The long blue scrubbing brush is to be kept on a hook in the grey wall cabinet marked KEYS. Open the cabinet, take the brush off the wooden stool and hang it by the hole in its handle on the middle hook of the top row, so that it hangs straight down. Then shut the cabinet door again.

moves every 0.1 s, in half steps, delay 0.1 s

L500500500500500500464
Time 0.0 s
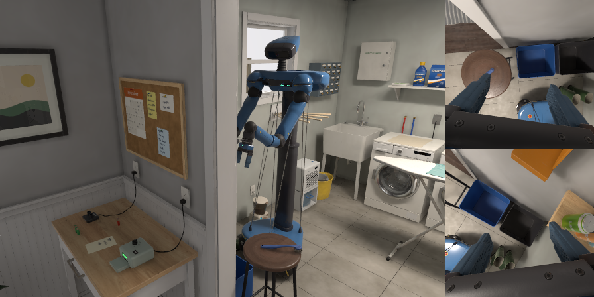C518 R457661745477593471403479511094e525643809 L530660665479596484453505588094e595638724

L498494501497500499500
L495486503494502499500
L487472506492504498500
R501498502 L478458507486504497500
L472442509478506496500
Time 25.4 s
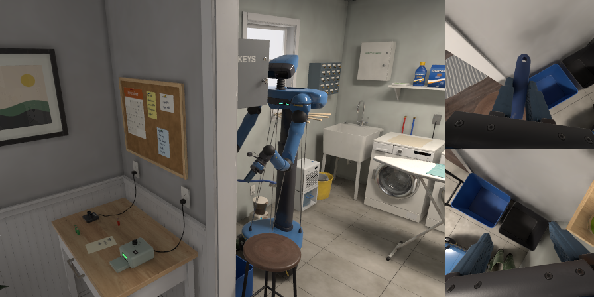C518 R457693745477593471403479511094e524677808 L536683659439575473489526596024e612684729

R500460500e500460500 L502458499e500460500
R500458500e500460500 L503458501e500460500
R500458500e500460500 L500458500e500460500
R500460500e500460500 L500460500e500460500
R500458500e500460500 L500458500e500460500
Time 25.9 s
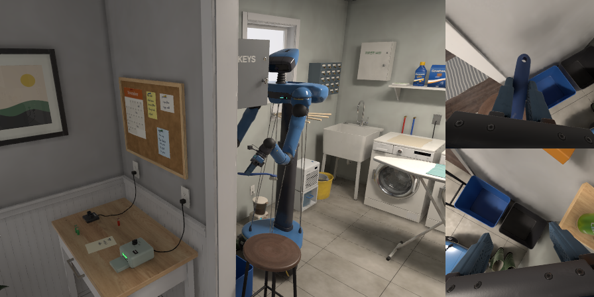C518 R457681745477593471403479511094e524665808 L536671659439575473489526596024e612672728

R501460502e500460500 L501460502e501460502
R501460502e500460500 L501458502e501460502
R500458500e500460500 L501458502e500460500
R500460500e500460500 L500460500e500460500
R501462502e501460502 L500460500e500460500
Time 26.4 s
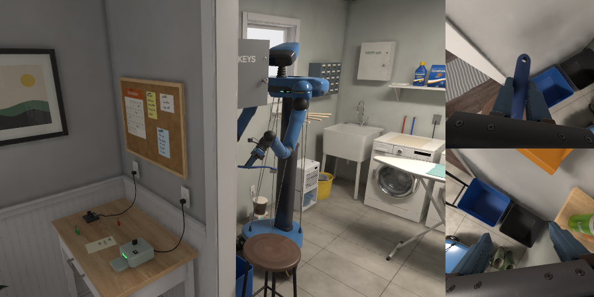C518 R457670745477593471403479511094e524654808 L536660659439575473489526596024e612661728

R501464502e501462502 L500462500e501460502
R500468500e504462502 L501468502e503464505
R500476500e503470501 L501476502e503470505
R503484501e501482502 L500484500e501482502
R503490501e500492500 L500490500e500492500
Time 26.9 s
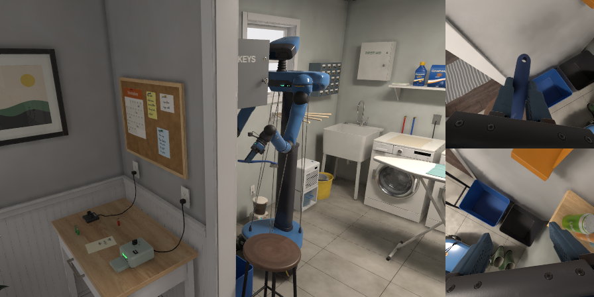C518 R457662745477593471403479511094e525644809 L536652659439575473489526596024e613651729

hold
L500498500
hold
hold
hold
L498492504498498501500
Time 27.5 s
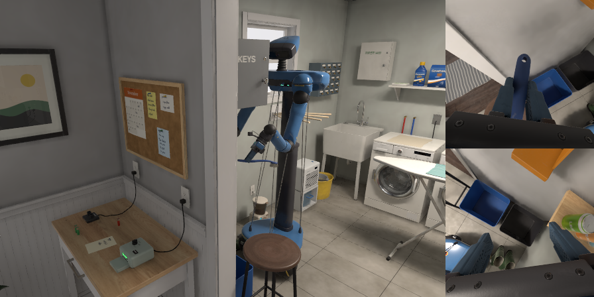C518 R457661745477593471403479511094e525643809 L536651659439575473489526596024e613650729

L492484510
L483470518497496502500
R498500501 L474456525494492502500
L466440532492490503500
L460428537492490506500
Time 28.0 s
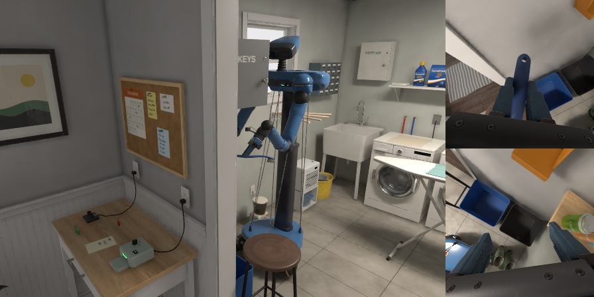C518 R457661745477593471403479511094e525643809 L532644663439573467484529594024e610650730

L460420537493490507500
L459414532494490509500
L460410527494490509500
L462408523496492508500
L466406521498492508500
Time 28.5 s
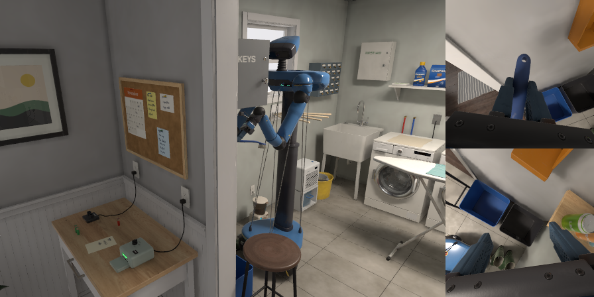C518 R457661745477593471403479511094e525643809 L520621672438565457473534590024e599644731

L468404517498494508500
L470404513498496508500
L475404510500496510500
L478404507498496511500
L482404505498498511500
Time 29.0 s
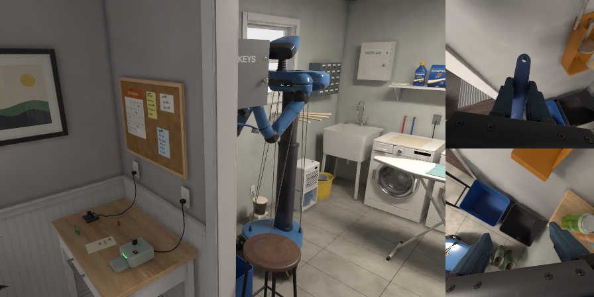C518 R457661745477593471403479511094e525643809 L512594676435559453465532588024e584631726

L483404504498498511500
L484404501497498514500
L484404498497500514500
L486402497496500515500
L486398493494498516500
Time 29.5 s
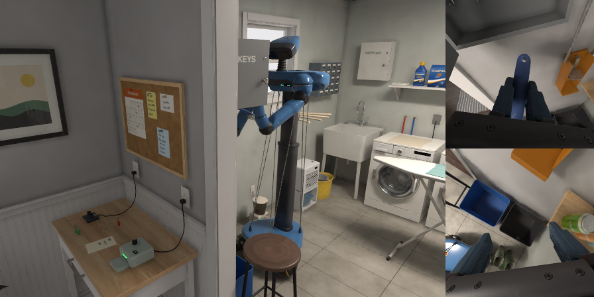C518 R457661745477593471403479511094e525643809 L507567676429550450460529587024e574615721

L484396491493498519500
L483394490493500522500
L483394485491500523500
L480396482488498525500
L479398480489498527500
